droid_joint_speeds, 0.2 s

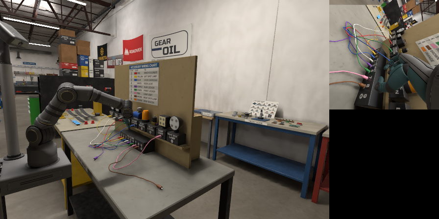R joints 51 29 39 88 33 58 -111, 543 -37 1074, 30 7 -95, 27 95 15, 14, tips 14 21 90, 14 59 92, 5 37 62. Torso joints 582. Base. Camera -13 -1074 1383, 64 76 -15, 77 -64 4

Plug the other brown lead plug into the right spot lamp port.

[0.31, -0.10, -0.20, 0.08, 0.08, -0.17, 0.01, 0.82, 0.000, 0.000, 0.000, 0.000, 0.000, 0.000, 0.000, 0.000, 0.000, 0.000, 0.000, 0.000, 0.00]
